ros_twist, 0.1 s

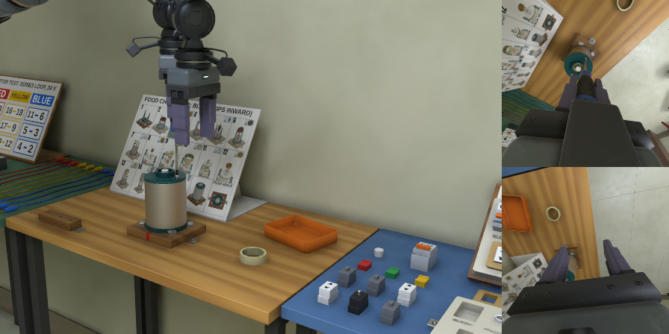R 385 -274 289, 1 0 -100, -93 -37 -1, 62. L 448 -73 297, 0 -1 -100, -63 -78 0, 30. Base. Camera -109 -1184 514, 54 80 -27, 83 -56 1

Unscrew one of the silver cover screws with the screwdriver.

right_twist: {linear: {x: 0.000, y: 0.000, z: 0.000}, angular: {x: 0.00, y: 0.00, z: 0.00}}
right_gripper: {position: 0.062}
left_twist: {linear: {x: 0.000, y: 0.000, z: 0.000}, angular: {x: 0.00, y: 0.00, z: 0.00}}
left_gripper: {position: 0.001}
cmd_vel: {linear: {x: 0.000, y: 0.000}, angular: {z: 0.00}}
